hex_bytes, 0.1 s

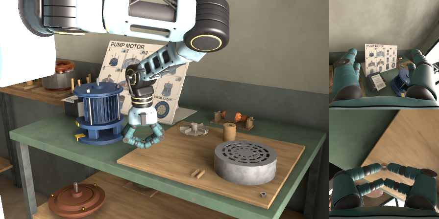R -67 441 956, 0 100 0, 99 0 12, 10, tips 19 -13 108, 19 14 108, -19 7 108, -19 -7 108. L -514 68 1336, 93 7 35, 36 -31 -88, 112, tips 19 66 131, 19 -66 131, -19 -66 131, -19 66 131. Base. Camera 472, 0 32 95, 100 1 0

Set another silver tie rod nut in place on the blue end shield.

8747807017FE80989FEF4800800800800800800800800800800800800800800800800800800000800800800800800800800800800800800800800800800
